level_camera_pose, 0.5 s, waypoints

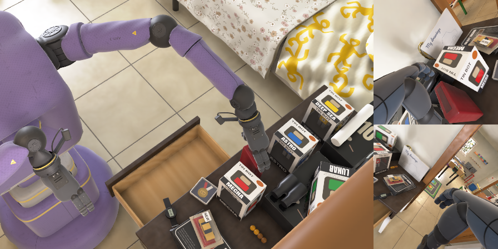R -278 1075 389, 0 100 0, 64 0 -77, 83, tips 17 -11 104, 26 92 107, 7 92 107. L 211 1212 579, 14 99 8, -43 -1 90, 83, tips 17 21 98, 26 -102 100, 7 -102 100. Camera 2162, 0 87 48, 100 -1 0
R430769347500600500564500423083t500500500i500500500m500500500 L553803395514599508457499590083t500500500i500500500m500500500

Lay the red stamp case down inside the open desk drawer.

R431769347500600500564500423083 L554814395514599508457499590083
